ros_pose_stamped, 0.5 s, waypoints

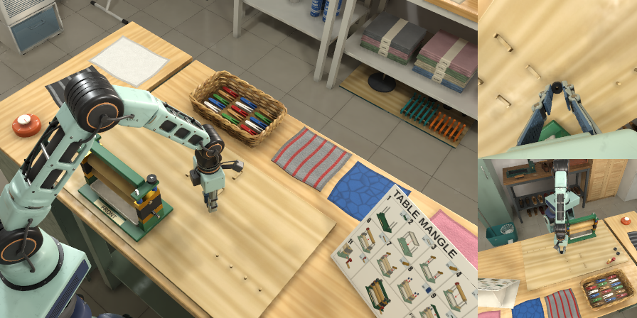R 426 -292 55, 0 -1 -100, -71 -70 1, 24. Base. Camera -270 -619 1253, 58 20 -79, 37 -93 3
pose: {position: {x: 0.4261, y: -0.2924, z: 0.0551}, orientation: {x: 0.923, y: -0.386, z: 0.001, w: 0.003}}
gripper: {position: 0.0243}
base: {forward: 0.0000, left: 0.0000, turn_left: 0.000}

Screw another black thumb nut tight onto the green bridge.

pose: {position: {x: 0.4173, y: -0.2248, z: 0.1749}, orientation: {x: 0.935, y: -0.355, z: -0.002, w: 0.004}}
gripper: {position: 0.0186}
